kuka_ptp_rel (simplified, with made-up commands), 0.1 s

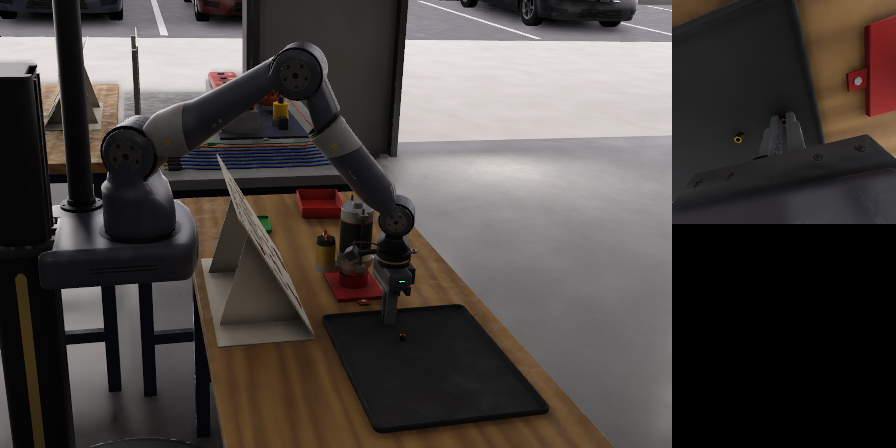R joints 21 66 72 0 42 -20, 546 -190 21, -1 1 -100, 2 100 1, 9. Torso joints 587. Base. Camera 40 -1538 783, 26 90 -36, 97 -26 4

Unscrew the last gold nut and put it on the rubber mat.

GRIP(24.5)
